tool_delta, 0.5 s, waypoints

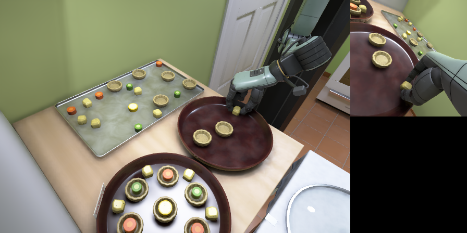R 246 480 524, -3 100 1, -96 -3 29, 10, tips 19 35 149, 21 76 150, 8 53 80, -14 50 72. Base. Camera 511, 5 71 70, 100 -7 0

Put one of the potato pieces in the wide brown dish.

R500500502500501500510t500493500i499508500m500500502r500500502 B500500500
